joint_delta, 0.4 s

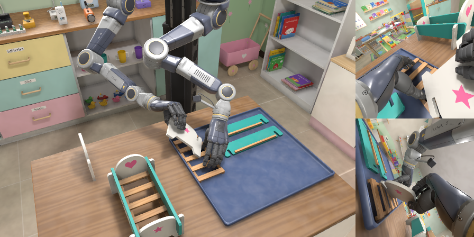R joints 12 47 -90 75 14 9 -1, 472 224 888, 56 64 -52, -24 73 64, 20, tips 15 21 124, 21 55 126, 4 56 125, -12 56 122, -28 57 110. L joints -25 73 119 102 -11 -70 -81, 503 334 816, 28 -23 -93, -91 -37 -18, 92, tips 15 7 124, 21 -100 125, 4 -101 125, -13 -101 122, -28 -99 105. Torso joints 556. Base. Camera 1225 517 1609, -71 -29 -64, -37 93 -1

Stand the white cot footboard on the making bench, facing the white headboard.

R500500500500500500500489t500509500i499494499m500497499r500493500l500493499 L500500500500500500500499t500500500i500500500m500500500r500501500l500498500
